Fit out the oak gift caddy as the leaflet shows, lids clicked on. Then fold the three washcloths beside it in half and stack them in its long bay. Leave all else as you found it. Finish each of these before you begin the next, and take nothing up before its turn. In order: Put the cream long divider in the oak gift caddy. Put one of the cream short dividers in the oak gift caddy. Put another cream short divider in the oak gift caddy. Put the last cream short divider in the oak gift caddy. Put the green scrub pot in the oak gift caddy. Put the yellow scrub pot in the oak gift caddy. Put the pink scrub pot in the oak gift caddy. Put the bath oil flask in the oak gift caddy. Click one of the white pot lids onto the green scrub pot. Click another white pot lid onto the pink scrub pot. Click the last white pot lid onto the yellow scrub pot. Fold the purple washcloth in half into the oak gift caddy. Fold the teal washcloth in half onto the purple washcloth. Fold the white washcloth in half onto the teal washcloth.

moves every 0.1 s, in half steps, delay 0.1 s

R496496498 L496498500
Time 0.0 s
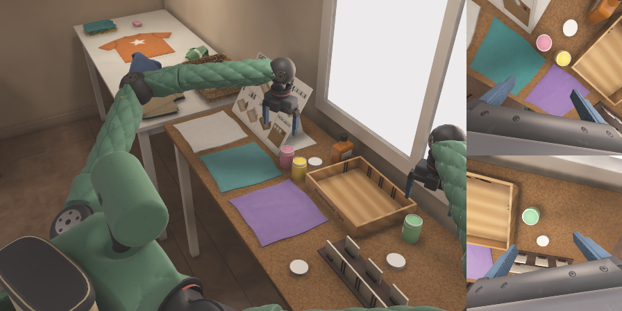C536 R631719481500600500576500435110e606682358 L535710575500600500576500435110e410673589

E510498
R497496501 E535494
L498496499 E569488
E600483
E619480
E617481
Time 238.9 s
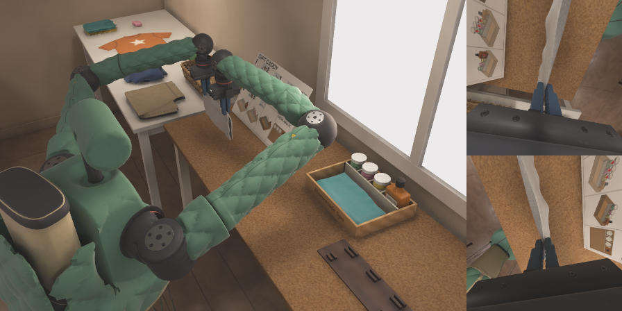C536 R487723624500600500589500545006e554677519 L466723665500600500410500456006e342695657

R537494433 L538494434
R537494433e534510446 L538494434
R538492434e533508445 L540492435
R538492434e533512445 L540494435
R537494436e531512444 L537494436500502500500
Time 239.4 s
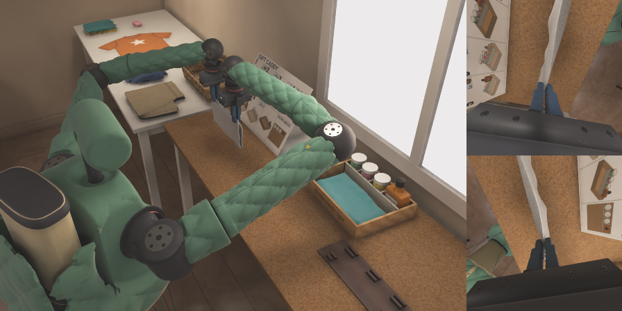C536 R497722607500600500590500544006e564677503 L476722649500600500410500456006e352693657

R538494434500502500500e530512441 L539494433
R539494433e529514438 L539494433
R539494433e526514439 L539494433
R538494434 L540494435
R538494434 L540494435
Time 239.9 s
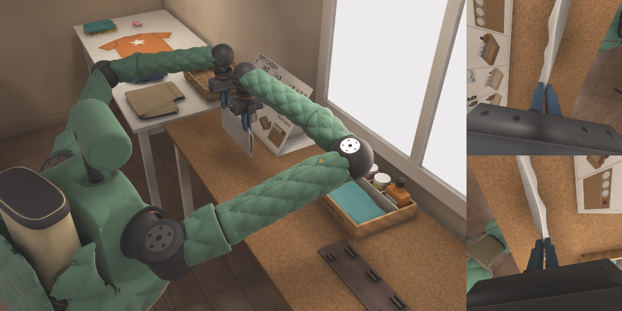C536 R507721591500600500590500543006e572678485 L486721633500600500410500457006e364691656

R538494434 L540494435500502500500
R537494436 L537494436e558490491
R538494434500502500500 L538494434
R534494439e513510439 L535492440
R519496460 L521496461
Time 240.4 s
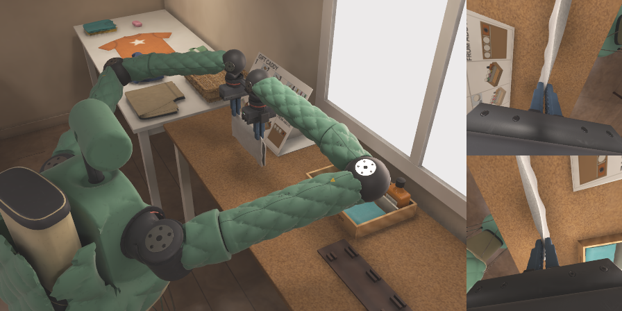C536 R517720574500600501590500543006e577681467 L497720616499600500409500458006e378687654

R505496487
R497498501497500501500
hold
hold
R497496496
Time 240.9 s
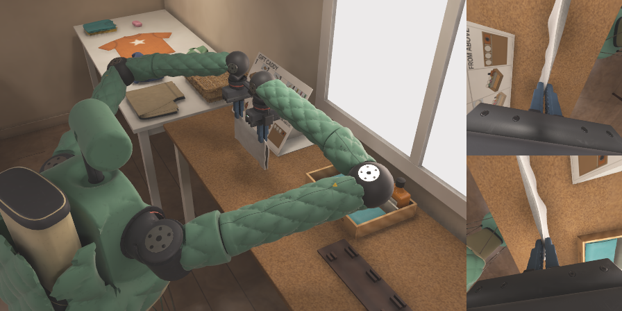C536 R519720571499600500590501543006e578681461 L499720613500600500409499458006e382687653

hold
L496496500
R496496500 L493496501
R495496502
hold
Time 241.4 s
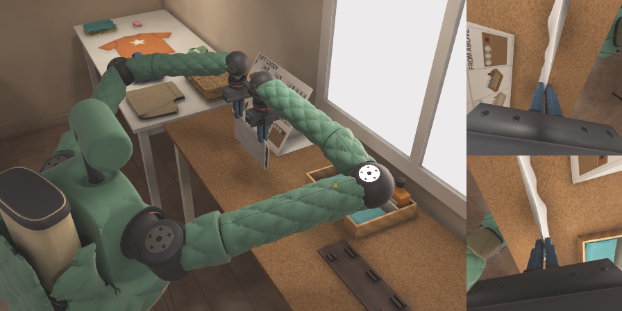C536 R519720571499600500590501543006e578681461 L499720613499600500409499458006e381687653

R496496498
hold
hold
hold
R512496474 L513496475
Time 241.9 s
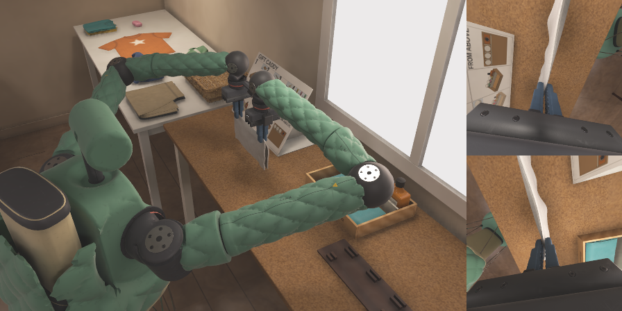C536 R519720571499600500590501543006e578681461 L498720613499600500409499458006e381687653

R528494449 L530494450501502498500
R539494433501502498500 L539494433
R539494433 L539492433e562492482
R537494433 L538494434e563492480
R536492435 L536494438e564494478
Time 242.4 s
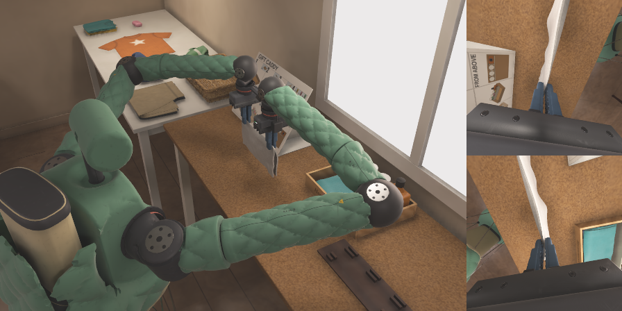C536 R527719558500600500591500542006e580684448 L507719600500600500409500458006e391685651

R535492437 L536494438e564498478
R535494440 L535492440e564496476
R536494438497502501500 L535494437500502500500e564500476
R535494437 L535494437e563498473
R535492437 L536494438e564498471
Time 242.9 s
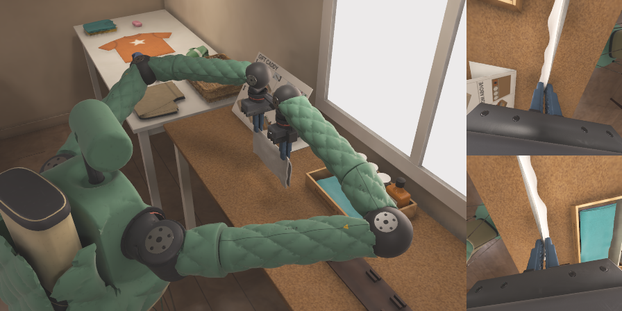C536 R537718541500600500591501541006e580689428 L517718584500600500409500459006e406682645

R535494437 L535494440e562500470
R536492438 L538494439e564498467
R540494440 L540494440e563496464
R544494444501502498500 L545494443500502500500e567500461
R549494449 L550496450e568504460
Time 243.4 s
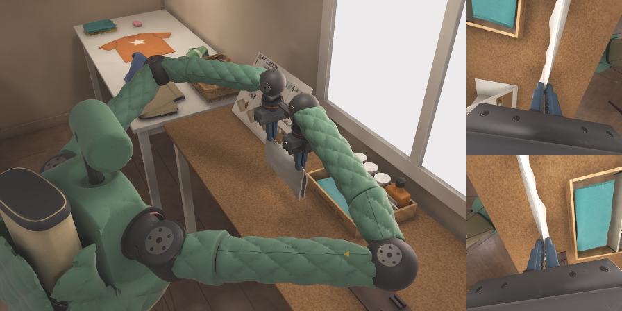C536 R547717525499600500591501541006e577694410 L528717568500600500409500459006e421679636

R555494457 L557494458499502497500e563504459
R560496465499500497500 L560494465500500496500e559504459
R565496474501500494500 L565496474503500495500e561504456
R570494481502500492500 L568496480504500493500e558504457
R569496490502500492500 L569496490504500493500e553506458
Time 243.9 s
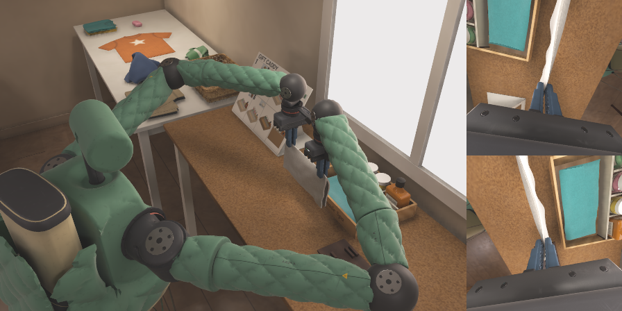C536 R563717516502600501591498541006e574699397 L544717558502600501408502460006e436678626

R573496497502500492500 L573496497502500492500e554508456
R572496503502500492500 L572498503502500492500
R573496504504500493500 L572496505504500493500
R572496505504500493500 L572496505504500493500
R572496503504500493500 L571496504504500493500
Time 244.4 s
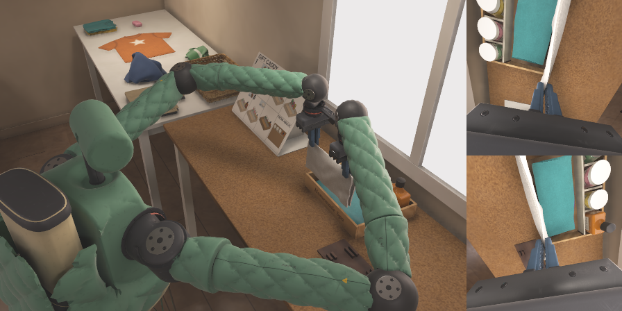C536 R583717515507600503591492540006e573701394 L564717558507600503409508460006e447678616

R571494504502500492500e504500509 L571498504503500490500
R570496506502500492500e504498509 L570498506503500490500
R561496509502500492500e506498515 L563498510504500493500
R556498510502500492500e506500515 L555498512504500493500
R548500513504500493500 L548500513504500493500
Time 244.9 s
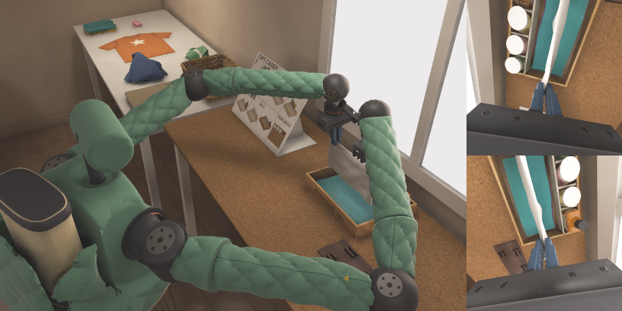C536 R602717517513599505591486540006e574701396 L582717560512599506409514460006e458679605

R540498515504500493500 L540500515502500492500
R533498516504500493500 L533500514502500492500
R529498514501502494500 L528498515504500493500e525510471
R522500510500502496500 L522498510e521508470
R514498508502500496500 L514496508502500496500
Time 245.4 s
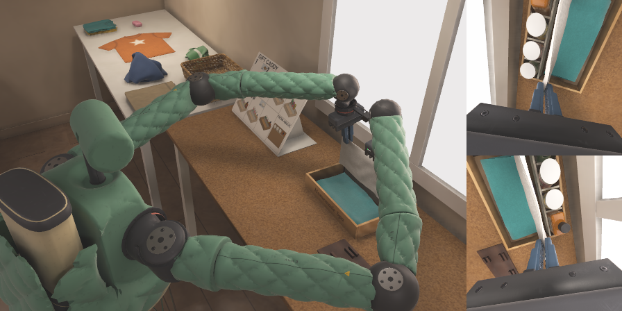C536 R612718521518598507590481539006e575701399 L593718563518598508410519461005e463680600

R505498503 L505498503
R499496502
hold
hold
hold
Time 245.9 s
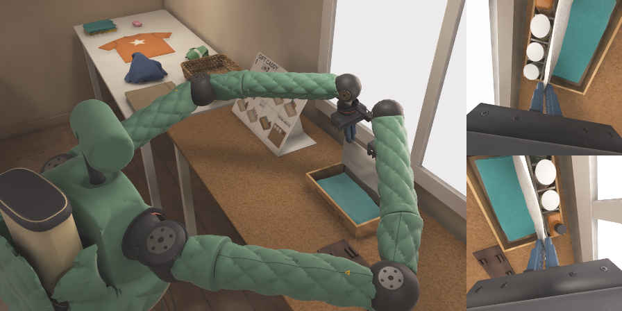C536 R614718521519598508590480539006e575701400 L594718564519598509410521461005e464680598

hold
R497496501 L496498503
R496496503
hold
hold
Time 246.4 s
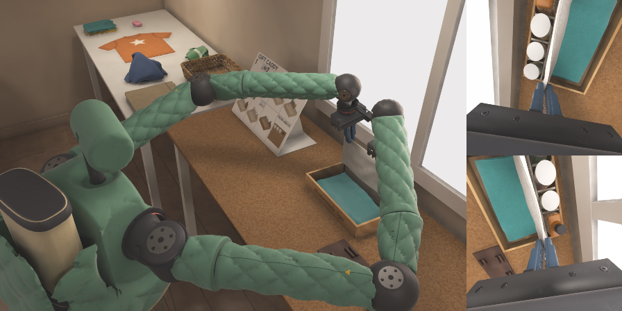C536 R614718522519598508590480539006e575700400 L594718564519598509410521461005e463680598

hold
hold
hold
hold
hold
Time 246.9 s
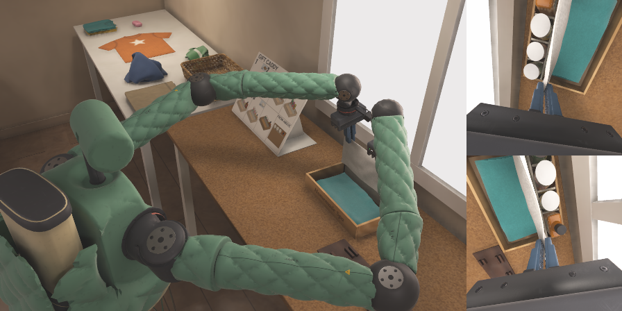C536 R614718522519598508590480539006e575700400 L594718564519598509410521461005e463680598

hold
hold
hold
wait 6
R498502499 L498502499
R499510497 L498508499
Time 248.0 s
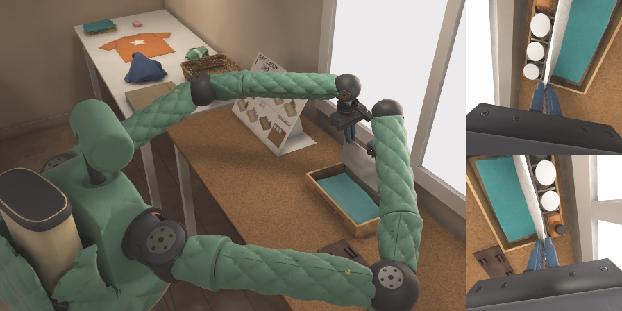C536 R614718522519598508590480539006e575700400 L594718564519598509410521461005e463680598

R502518496 L501518498
R502524496 L504524497
R504528497 L505530498499500497500
R504530497501500498500 L505532498
R499530497 L501530498
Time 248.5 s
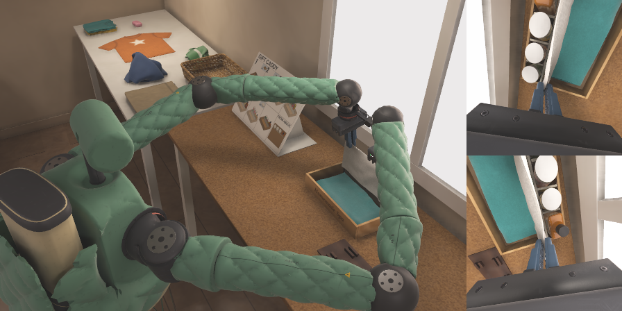C536 R615724521519598508590480539006e575703398 L596724564519598508410521461005e464684599

R494526494 L496526495e513520489
R488520493502500496500 L487520495502500496500
R482516492503500495500 L481516494503500495500
R479516493503500495500 L479516493504500493500
R479516493503500495500 L480516491504500493500
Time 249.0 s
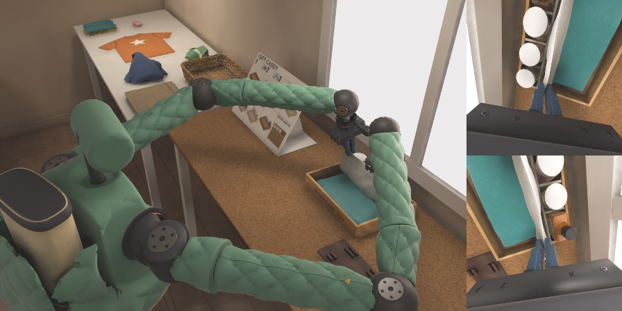C536 R614732520521597509589477539006e574705395 L595732563521597509411523461005e463686602

R480516491502500492500 L480516491501500494500
R480514491502500492500 L479516493501500494500
R479514493504500493500 L477516492501500494500
R480514491503500495500 L477516492504500493500
R478514490503500495500 L479514493504500493500
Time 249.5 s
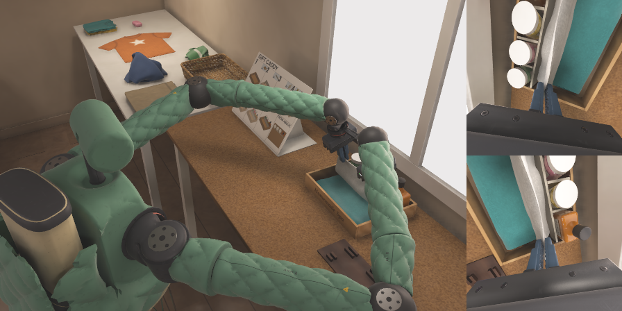C536 R609736518527596512588470538006e572708390 L590737561527596511412529462005e459688607

R479514493504500493500 L478514490503500495500
R479514493502500492500 L480514491501500494500
R478516490501500494500 L480516491502500492500e496508507
R478514490503500495500 L479516493504500493500
R479514493504500493500 L477514492503500495500
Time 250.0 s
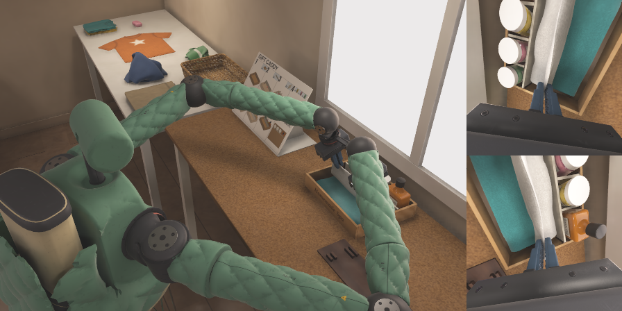C536 R604741516532594514586465538006e570710385 L585741559533593514415536462005e455688612

R480514491504500493500 L478514490503500495500
R480516491501500494500 L479514493504500493500
R480514491502500492500 L480514491502500492500
R479514493504500493500 L479516493501500494500
R479514493504500493500 L479516493503500495500
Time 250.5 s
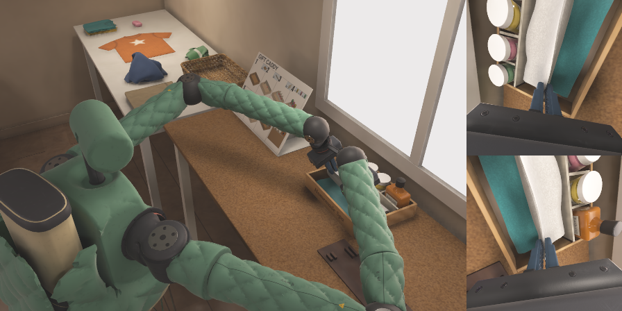C536 R599746514538591516583459537006e568712380 L580746557538591516417542463005e452689615

R478514490503500495500 L478514490504500493500
R478514490503500495500 L480514491504500493500
R480514491504500493500 L479514493502500492500
R481512494502500492500 L481512494
R483510493501500494500 L482510495503500495500
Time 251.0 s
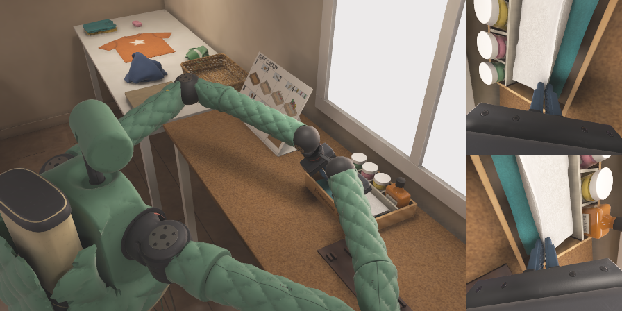C536 R594751512543588519581453535006e565714376 L576751554544588519419547465005e449690619

R487508495 L487508495
R490506497501500498500 L490504497502500496500
L495500497e508504493
hold
hold
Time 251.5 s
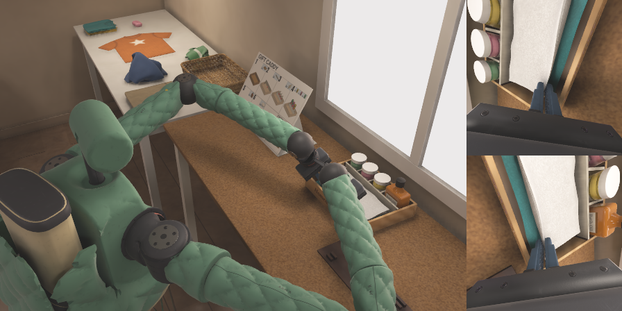C536 R592753511546587520579450535006e564715374 L573753553546586520421550465005e448690620

hold
R496496498501500498511 L496496500500500500511
hold
hold
R497496501
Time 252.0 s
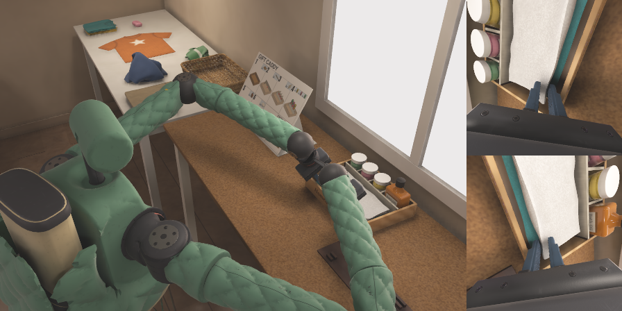C536 R592753510546586520579450534017e564715374 L573753553546586520421550465016e448690620

hold
L497498501
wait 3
R496492500 L496492498
R494488499 L494488499
R490482497 L490484497
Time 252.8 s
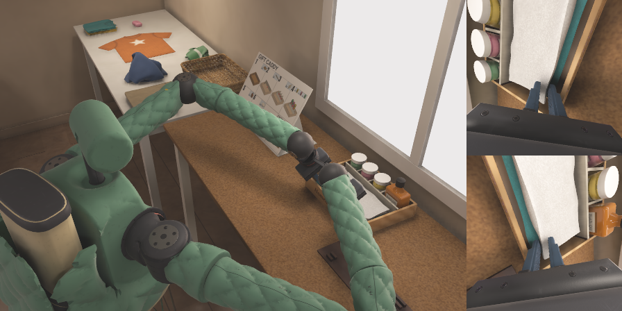C536 R592753510546586520579450534017e564715374 L573753553546586520421550465016e448690620

R487480495499500502500 L489480496
R487476495 L487476495
R485472494 L485474494
R481462494 L480464491
R475452491499500502513 L474452490499500502513
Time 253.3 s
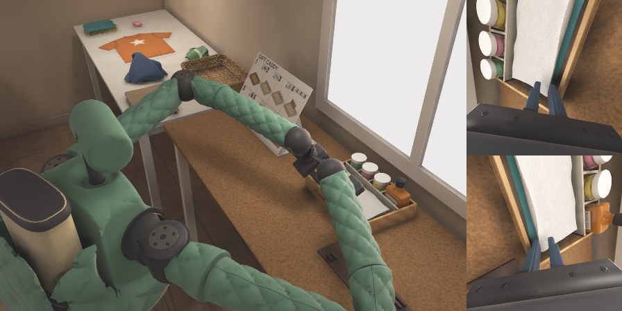C536 R589748509545587520580450535017e564714374 L570748552546586520421550465016e447687620

R472446489494500511500 L472446489494500511500e499478493
R470446488490500522527e508480518 L470448488490500522528
R470450488486500529500 L470450488488500530500
R470450488485500531515 L470450488487500532511
R472456489487500527500 L471456486486500529500
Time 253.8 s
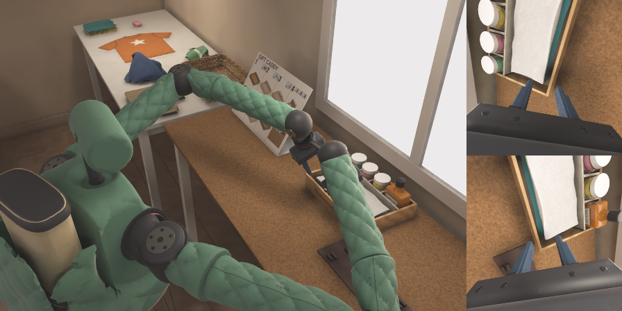C536 R582735506531594513586466538053e565711376 L563735549531594514414534462054e445681619

R474460490489500524505 L474462488489500524505
R479468493492500518500 L479470493492500518500
R485476494494500515500 L484474496495500513500
R490486497 L490486497496500507500
hold
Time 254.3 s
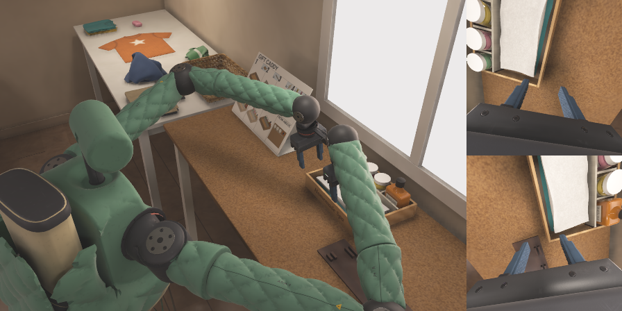C536 R577728504514599506591485540060e567708380 L558727547514599506409516460060e447679617

hold
hold
R490492490499500502505 L484490500499500502505
R484484480498498504514 L470484500498500504515
R474476468497498505500 L453476502497498505500e485492510
R466470458497498505512 L442472502499498506511
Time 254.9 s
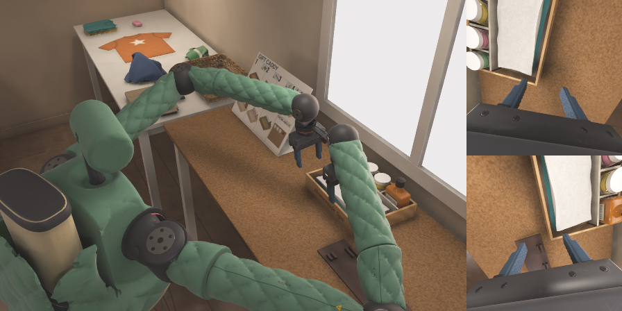C536 R576726502512599506591487540074e567708379 L556726547513599505409514460075e446679618

R462466449496498507500 L432466504498498508500
R461464447495498509512 L428464502495498509512
R461464447495498509500 L427466503495496509500
R461466447495498509508 L429466504497496510508e472488519
R463468450495498509500 L435468503497498510500e473488517
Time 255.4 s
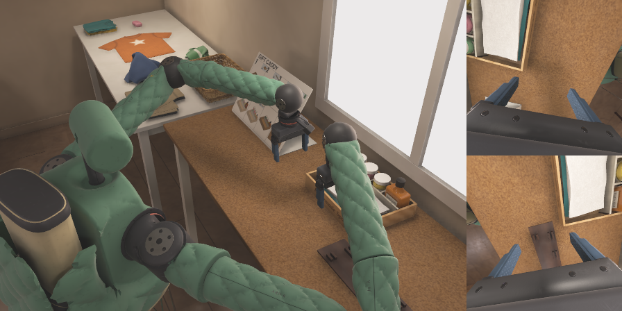C536 R567719490506600503590494542098e562710372 L540719548506600503410507458098e437675624

R468470455496498507504 L442472502496498507504
R474478468497498505500 L453478502497498505500
R483484477 L467482502
R491490488 L481490501500500504500
R494494494499500502500
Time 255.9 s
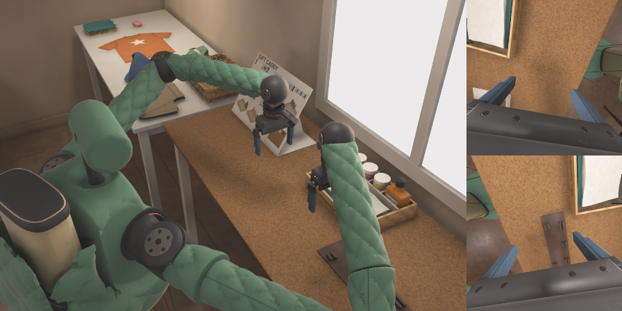C536 R561713480501600500590499544110e559711366 L527713549501600500410501456110e429672629

hold
hold
hold
hold
hold
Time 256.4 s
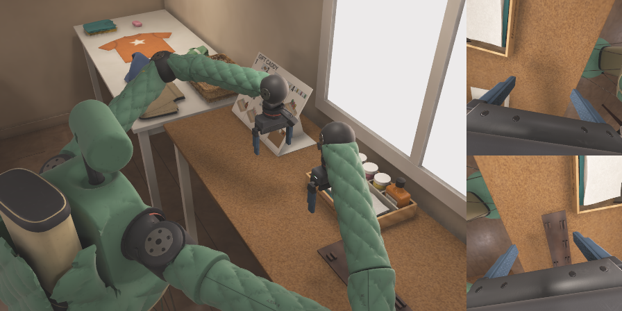C536 R560713479500600500590500544110e559711366 L526713549499600500410500456110e429672628

hold
hold
hold
hold
hold
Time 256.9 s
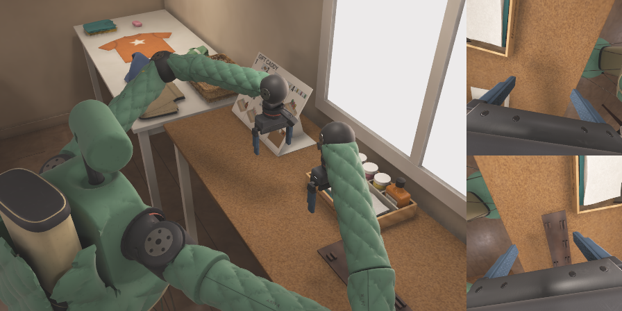C536 R560713479500600500590500544110e559711366 L526713549499600500410500456110e429672628

done
